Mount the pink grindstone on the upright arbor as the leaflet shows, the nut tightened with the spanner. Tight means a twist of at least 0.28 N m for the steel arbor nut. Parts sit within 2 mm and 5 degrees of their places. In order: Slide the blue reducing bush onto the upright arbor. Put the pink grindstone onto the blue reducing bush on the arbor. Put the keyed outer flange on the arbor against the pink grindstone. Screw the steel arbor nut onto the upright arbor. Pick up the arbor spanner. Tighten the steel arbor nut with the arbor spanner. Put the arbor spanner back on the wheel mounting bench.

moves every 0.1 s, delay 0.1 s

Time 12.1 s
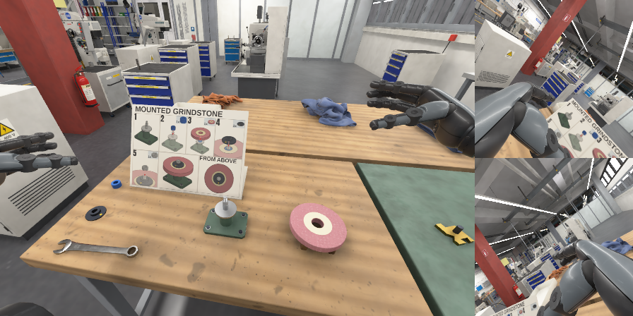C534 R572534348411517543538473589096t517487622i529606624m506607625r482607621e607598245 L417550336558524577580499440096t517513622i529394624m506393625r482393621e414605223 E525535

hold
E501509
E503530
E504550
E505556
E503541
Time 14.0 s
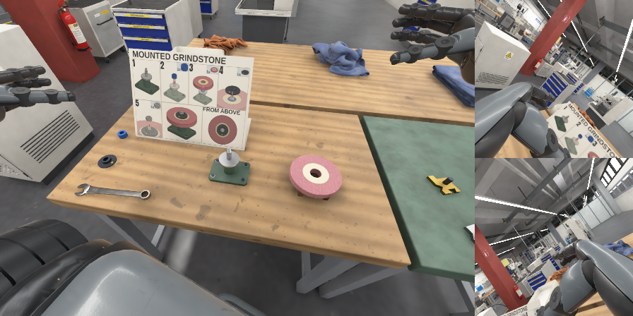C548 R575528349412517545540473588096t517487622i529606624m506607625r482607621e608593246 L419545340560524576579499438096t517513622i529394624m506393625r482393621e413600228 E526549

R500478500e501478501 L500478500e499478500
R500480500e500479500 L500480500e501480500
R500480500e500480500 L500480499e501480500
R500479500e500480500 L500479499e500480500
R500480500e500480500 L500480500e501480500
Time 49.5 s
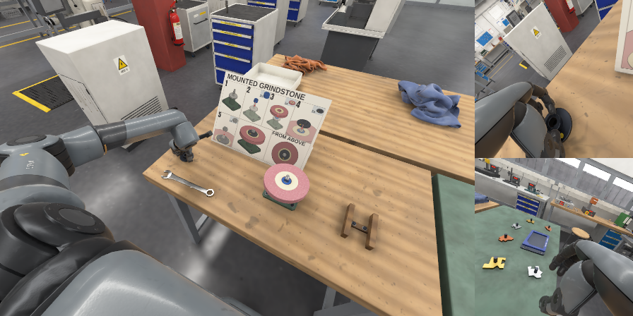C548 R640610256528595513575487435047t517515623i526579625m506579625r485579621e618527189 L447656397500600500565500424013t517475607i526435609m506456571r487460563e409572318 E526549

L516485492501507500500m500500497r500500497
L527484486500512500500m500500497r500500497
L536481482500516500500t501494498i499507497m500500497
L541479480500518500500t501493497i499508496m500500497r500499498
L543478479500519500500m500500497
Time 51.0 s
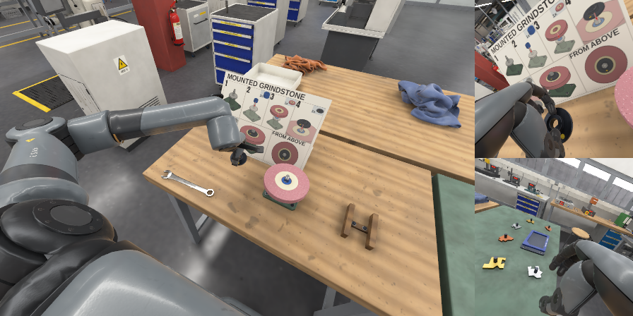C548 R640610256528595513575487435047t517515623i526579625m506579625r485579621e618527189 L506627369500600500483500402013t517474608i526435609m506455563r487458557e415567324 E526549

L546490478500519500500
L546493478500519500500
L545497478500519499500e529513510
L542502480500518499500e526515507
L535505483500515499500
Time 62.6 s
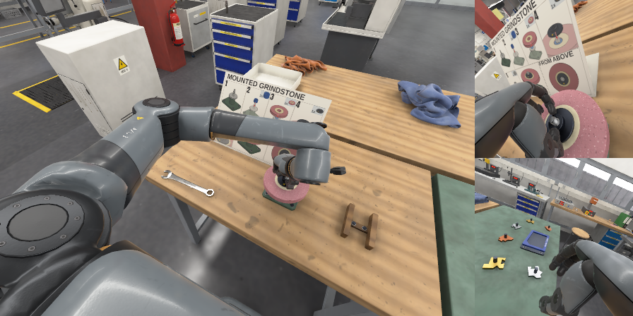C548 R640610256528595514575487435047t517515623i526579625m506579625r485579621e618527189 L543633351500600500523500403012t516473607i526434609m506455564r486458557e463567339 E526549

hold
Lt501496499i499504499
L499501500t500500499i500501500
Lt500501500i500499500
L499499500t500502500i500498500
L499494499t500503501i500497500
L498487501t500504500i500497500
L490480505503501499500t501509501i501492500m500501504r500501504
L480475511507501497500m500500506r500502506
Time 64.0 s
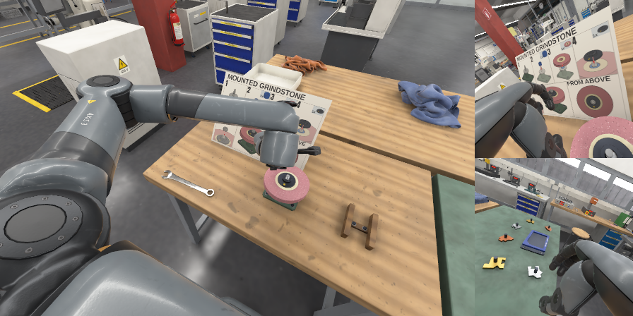C548 R640610256528595514575487435047t517515623i526579625m506579625r485579621e619527189 L527616363511597520520517404026t517483608i527424609m506456573r487460566e443555340 E526549

L467487503507501496500
L471492495505501497500
L480497494
L490499497501500500500
hold
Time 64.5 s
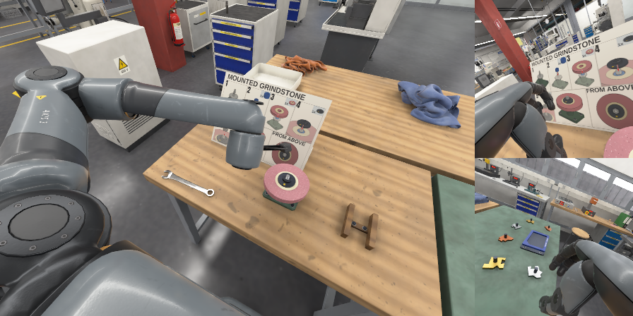C548 R640610256528595514575487435047t517515623i526579625m506579625r485579621e619527190 L514610365517594529519526405027t517483608i527424609m506456575r487460566e426548334 E526549

hold
hold
hold
B500500503
B500500510
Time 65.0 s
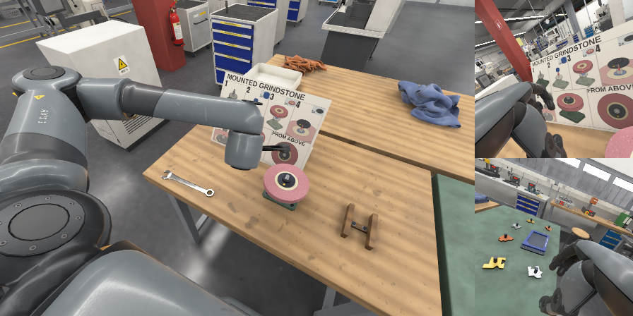C548 R640610256528595514575487435047t517515623i526579625m506579625r485579621e618527189 L514611365516594529519526405027t517483608i527424609m506456575r487460566e426548334 E526549

B500500519
B500500528
R499500501 L498500501 B500500534
B500500541
R499499501 B500500547
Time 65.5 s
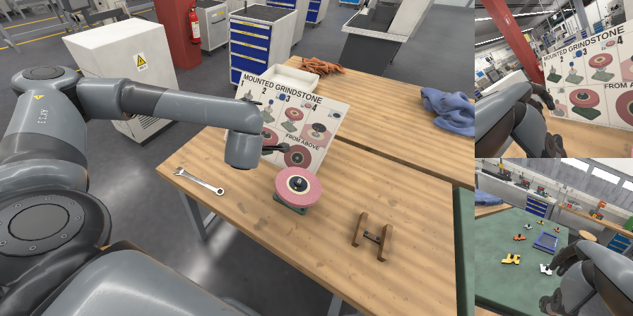C548 R640610256528595513575487435047t517515623i526579625m506579625r485579621e618527187 L513611365516594529519526405027t517483608i527424609m506456575r487460566e427548335 E526549

B500500553
B500500558
L499500500 B500500563
B500500569
R499500500 B500500573
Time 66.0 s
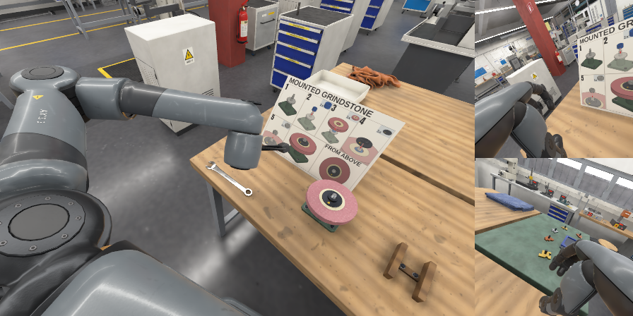C548 R640610256528595514575487435047t517515623i526579625m506579625r485579621e618528189 L513611365516594529519526405027t517483608i527424609m506456575r487460566e425548333 E526549

L499500500 B500500577
B500500580
B500500583
B499500585
R499499501 B499500586
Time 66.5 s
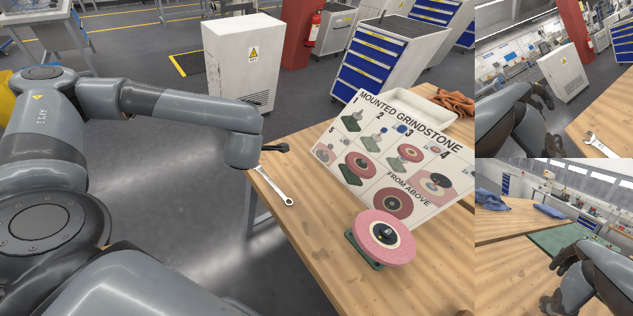C548 R640610256528595513575487435047t517515623i526579625m506579625r485579621e617528185 L513611365516594529519526405027t517483608i527424609m506456575r487460566e428548335 E526549

L499500499 B500500586
B500500585
B500500584
B500500583
R500500499 B500500581
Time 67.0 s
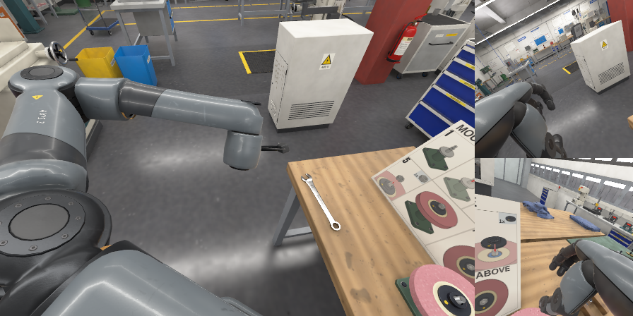C548 R640610256528595513575487435047t517515623i526579625m506579625r485579621e618528185 L513611365516594529519526405027t517483608i527424609m506456575r487460566e428548335 E526549

B500500578
B500500574
R500500499 B500500569
B500500564
B500500559
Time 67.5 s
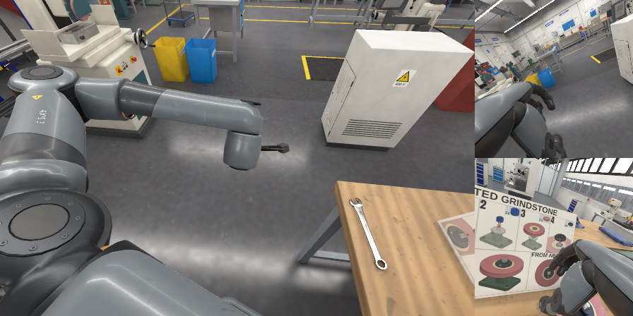C548 R640610256528595513575487435047t517515623i526579625m506579625r485579621e618528186 L513611365517594529519526405027t517483608i527424609m506456575r487460566e428548335 E526549

B500500554
R500500499 B500500547
L501500500 B500500540
B500500533
B500500526
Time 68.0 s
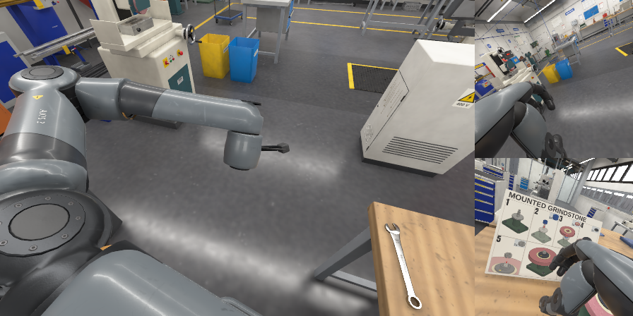C548 R640610256528595513575487435047t517515623i526579625m506579625r485579621e618528188 L513611365517594529519526405027t517483608i527424609m506456575r487460566e427548334 E526549

R501500499 L501499499 B499500519
B499500511
R500500498 L501499499 B501500504
B505500500
B510500498
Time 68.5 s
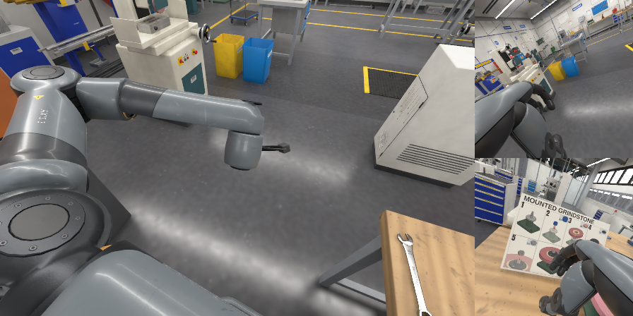C548 R640610256528595514575487435047t517515623i526579625m506579625r485579621e619527189 L514610365517594529519526405027t517483608i527424609m506456575r487460566e426548334 E526549

B518500497
B525500495
B532500494
B539500493
L501501501 B545500493
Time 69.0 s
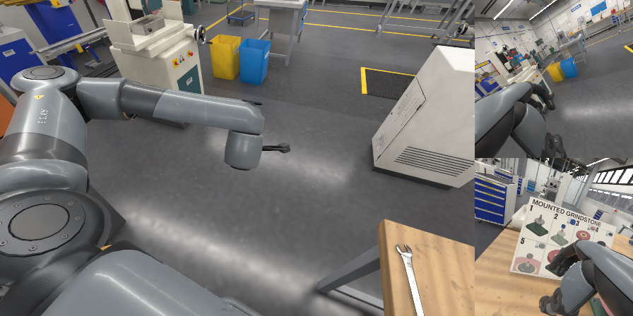C548 R640610256528595514575487435047t517515623i526579625m506579625r485579621e619527190 L514610365517594529519526405027t517483608i527424609m506456575r487460566e426548334 E526549

B550500493
B555500492
B560500491
B564499491
B567499490
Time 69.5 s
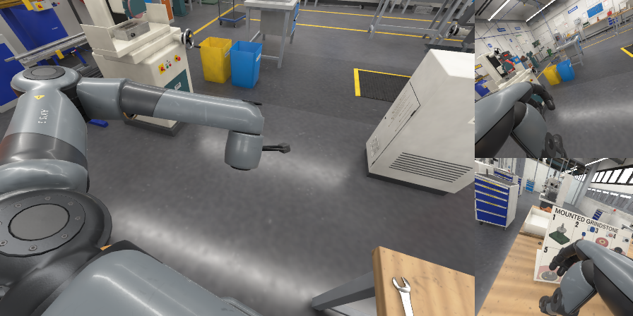C548 R640610256528595514575487435047t517515623i526579625m506579625r485579621e617527187 L514611365517594529519526405027t517483608i527424609m506456575r487460566e424548330 E526549

B570499491
B572500492
B573500492
B573499490
B572499489
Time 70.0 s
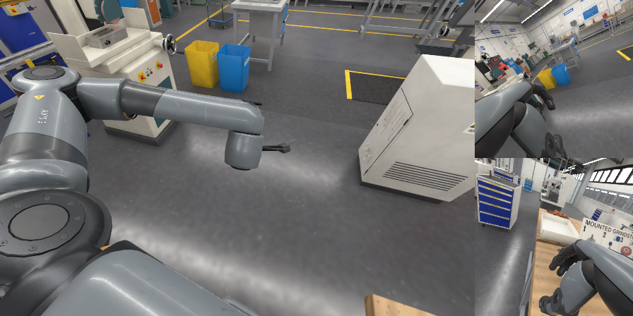C548 R640610255528595513575487435047t517515623i526579625m506579625r485579621e618527189 L514611365517594529519526405027t517483608i527424609m506456575r487460566e426548333 E526549

B571499491
B570500493
B568500492
B564500491
B560499491
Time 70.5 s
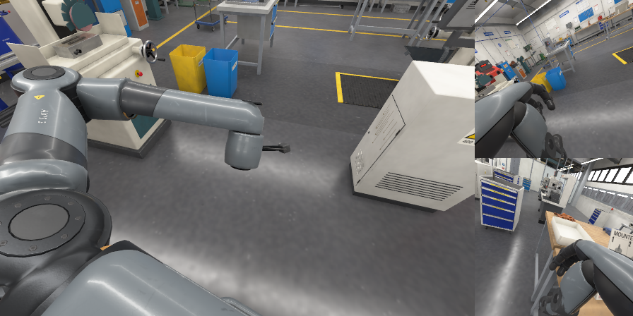C548 R640610255528595513575487435047t517515623i526579625m506579625r485579621e618527189 L514611365516594529519526405027t517483608i527424609m506456575r487460566e425548333 E526549

B555499492
R500499498500500500500 B550500494
B545500496
B539500495
B532500495
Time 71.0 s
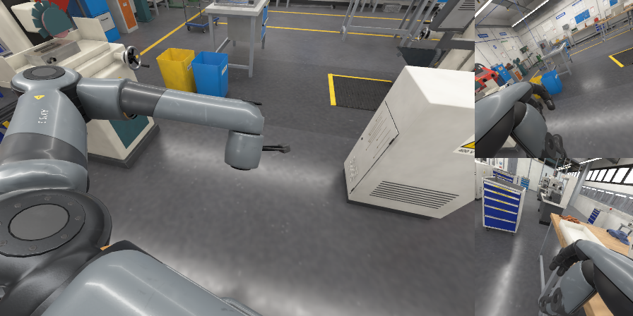C548 R640610255528595513575487435047t517515623i526579625m506579625r485579621e617527187 L514611365516594529519526405027t517483608i527424609m506456575r487460566e424548331 E526549

B525500497
B519500498
B511500498
hold
hold
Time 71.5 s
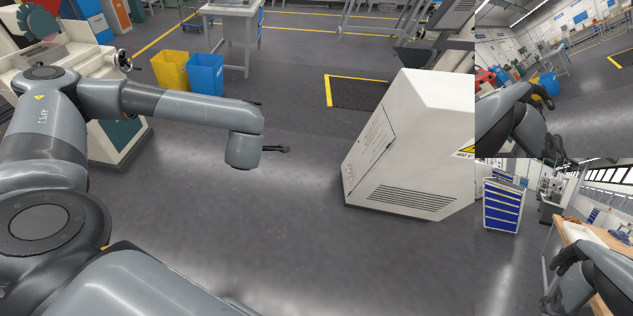C548 R640610255528595513575487435047t517515623i526579625m506579625r485579621e618527189 L514611365516594529519526405027t517483608i527424609m506456575r487460566e425548333 E526549

hold
hold
hold
B500500500
E492500
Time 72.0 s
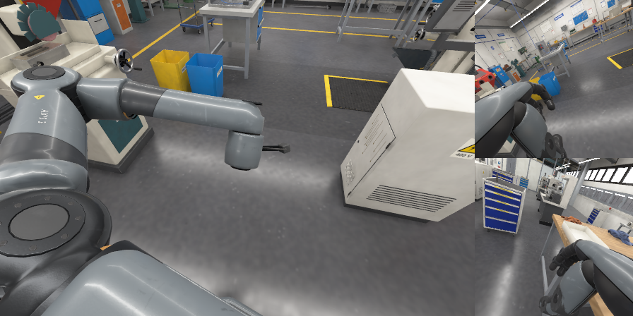C548 R640610256528595513575487435047t517515623i526579625m506579625r485579621e618527189 L514611365516594529519526405027t517483608i527424609m506456575r487460566e425548333 E526549

E471498
E441496
E408493
E379491
E358489
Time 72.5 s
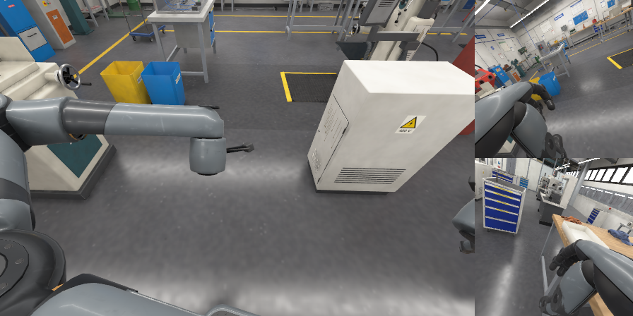C547 R626610300522595522592487463047t517515623i526579625m506579625r485579621e627527230 L470611361506594533549526417027t517483608i527424609m506456575r487460566e397548302 E507547

E347488
E348488
E359489
E380491
E409493
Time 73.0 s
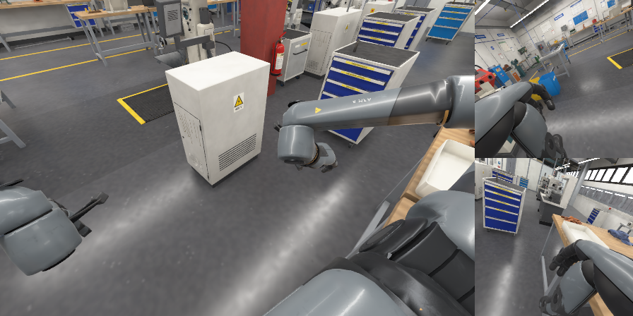C543 R545611367500595531591487539047t517515623i526579625m506579625r485579621e595528318 L391612301481594528594526476027t517483608i527424609m506456575r487460566e380549208 E462544

E445496
hold
hold
hold
hold
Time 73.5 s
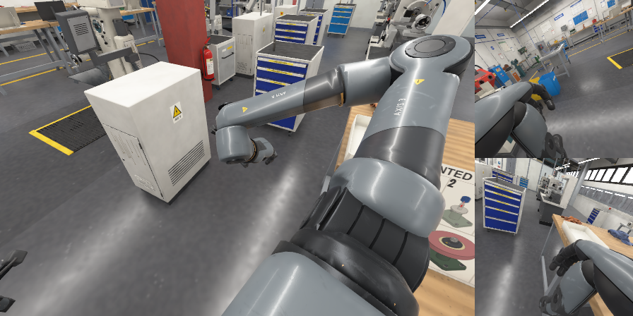C542 R519612372494595531582487556047t517515623i526579625m506579625r485579621e577529334 L380612278476594523596526494027t517483608i527424609m506456575r487460566e388549185 E451543

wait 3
Rt499497501i500503501m500497499
Rt499490502i501512502m500483490r501490498
Rt500480500i502520500m500469472r502471481
Rt500477498i502521498m500473462r502465461
Rt500482497i501515497m500484463r501475451
Rt500490498r500490469
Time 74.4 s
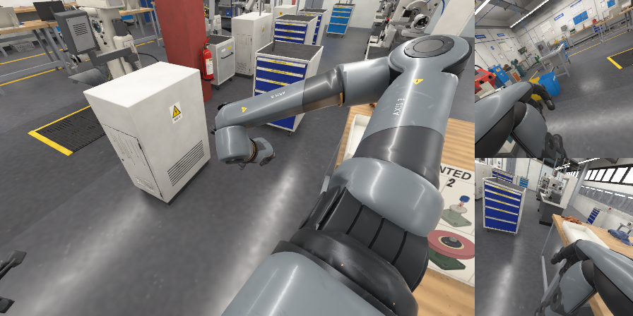C542 R519612372495595531582487556060t517497624i528598625m506549598r487550601e577529334 L380612278476594523596526494027t517483608i527424609m506456575r487460566e388549185 E451543

Rm500498491
Rm500499497r500500495
Rt500502501i499493502
R504496500500502499500t500507502i499487502
R510491501500504497500t500511502i498485500
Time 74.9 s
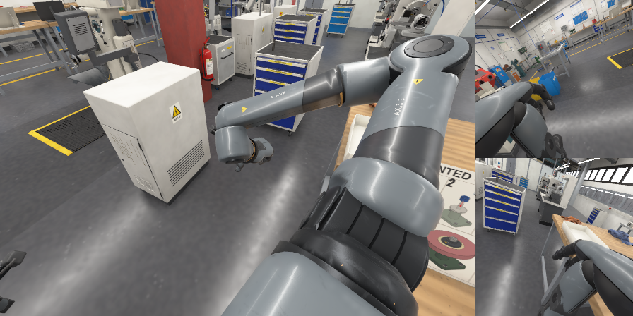C542 R519612372495595530582487555068t517488622i529602625m506544575r487540567e577528333 L380612278476594523596526494027t517483608i527424609m506456575r487460566e388549185 E451543

R519485502499508497500t500511501i499489497
R528482504497511497500t500511498i499491490
R539484508495512499500t500510493i499489485
R546489511493513503500t500511487i499489487
R550495513493513507500t500511486i499490493
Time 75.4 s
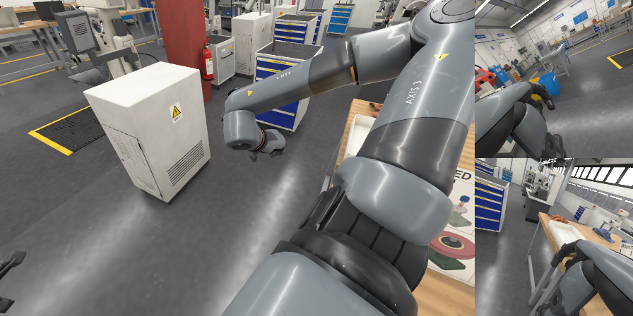C542 R534604374503597526590486541038t517506620i527579613m506544575r487540567e573507321 L380612278476594523596526494027t517483608i527424609m506456575r487460566e388549185 E451543

R552501514493512510500t501511490i500497498e509483469
R553507514493511512500t500510495i499495500e514494476
R552512513493510512500t500501500i500497499m500500499
R552516512494510511500t500500499i500499500
R550517511495509511500t500501500i500500501
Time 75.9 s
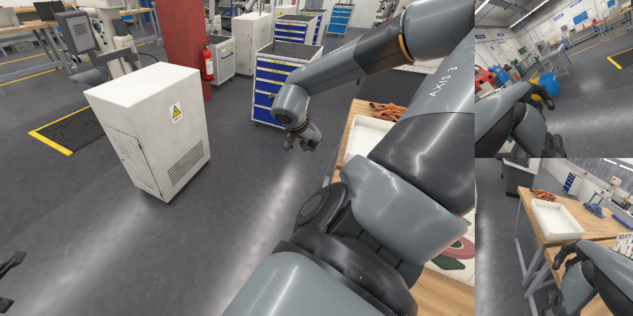C542 R561608381487598514597510521022t517519608i526571608m506544575r487540567e577502309 L380612278476594524596526494027t517483608i527424609m506456575r487460566e388549185 E451543

R549519509496509510500t501504499i500496500m500500499r500500499
R549521508496509509500t500501500i500499500m500500501r500499500
R549522507496508507500t500501499i500498499m500500501r500499500
R547523506496508506500t499501500i500501500
R547524504497508504500t500502500
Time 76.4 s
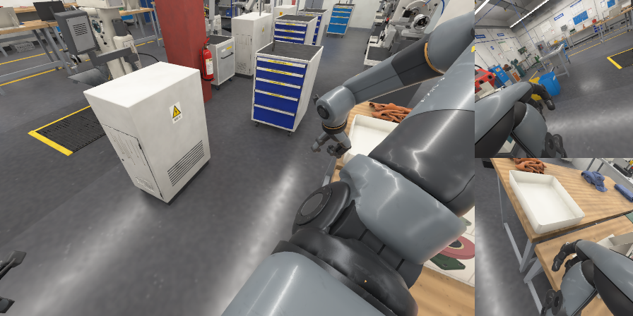C542 R584617384474596510596526505019t518521607i526569609m506544575r487540567e581507311 L380612278476594524596526494027t517483608i527424609m506456575r487460566e388549185 E451543

R547524503497508501500r500501500
R546523501496508499500
R545524500495508497500
R545524498495508494500
R545524497494508492500
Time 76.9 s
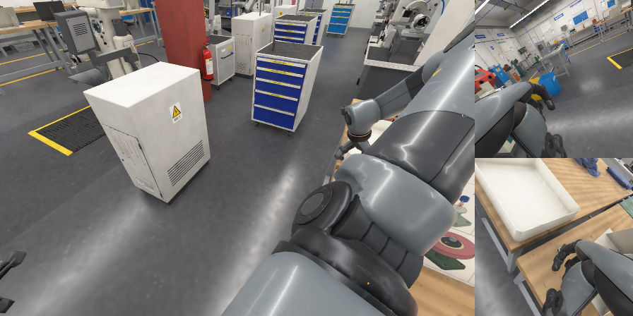C542 R612632385474596506595527487017t518523607i526570609m506544575r487540567e584520322 L380612278476594524596526494027t517483608i527424609m506456575r487460566e388549185 E451543

R541521495493508491500
R535519494493506490500
R527514495495504492500
R518509497497503494500
R509504498498502496500
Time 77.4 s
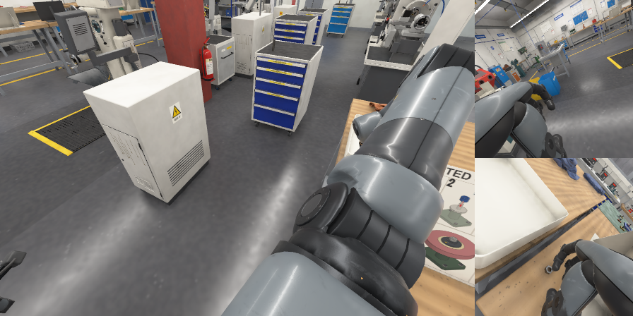C542 R631641382488599497596511474017t518523607i526570609m506544575r487541567e583533330 L380612278476594523596526494027t517483608i527424609m506456575r487460566e388549184 E451543

hold
R500500500
hold
hold
R502503498500500499500
R505508497500500498500
